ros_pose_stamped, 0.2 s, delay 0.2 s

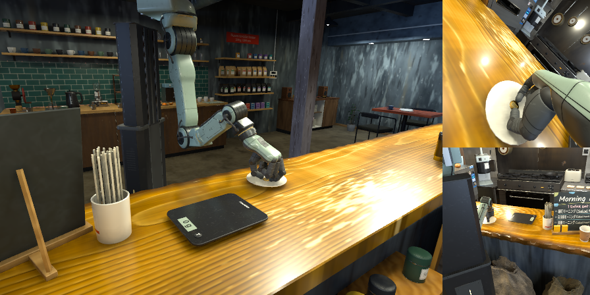R 485 -275 7, 0 0 -100, 94 -34 0, 9, tips 22 36 129, 24 74 131, 8 53 78, -13 51 69. Camera 502 -1134 373, -20 94 -28, 98 21 2
pose: {position: {x: 0.4851, y: -0.2745, z: 0.0070}, orientation: {x: 0.819, y: 0.574, z: -0.002, w: 0.000}}
gripper: {position: 0.0089}
thumb: {thumb_x: 0.0225, thumb_y: 0.0357, thumb_z: 0.1290}
index: {index_x: 0.0238, index_y: 0.0739, index_z: 0.1313}
middle: {middle_x: 0.0079, middle_y: 0.0534, middle_z: 0.0781}
ring: {ring_x: -0.0133, ring_y: 0.0511, ring_z: 0.0693}

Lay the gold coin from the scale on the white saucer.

pose: {position: {x: 0.4848, y: -0.2748, z: 0.0033}, orientation: {x: 0.818, y: 0.575, z: 0.000, w: 0.001}}
gripper: {position: 0.0000}
thumb: {thumb_x: 0.0225, thumb_y: 0.0392, thumb_z: 0.1279}
index: {index_x: 0.0248, index_y: 0.0699, index_z: 0.1293}
middle: {middle_x: 0.0079, middle_y: 0.0534, middle_z: 0.0801}
ring: {ring_x: -0.0133, ring_y: 0.0501, ring_z: 0.0713}
